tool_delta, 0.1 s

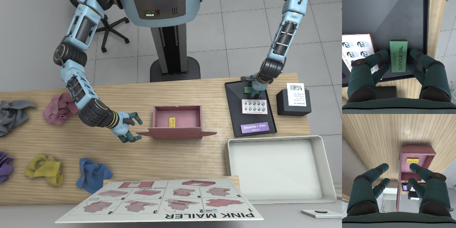R -208 764 154, 34 94 -7, 1 7 100, 42, tips 19 -29 131, 19 29 131, -19 29 131, -19 -29 131. L 334 966 391, 0 100 0, 11 0 99, 44, tips 19 30 131, 19 -30 131, -19 -30 131, -19 30 131. Base. Camera 1793, -8 96 27, 100 9 0

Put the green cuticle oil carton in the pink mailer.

R500500500500500500501t500500500i500500501m500500500r500500500 L500499506500500500501t500500500i500499500m500499500r500500500
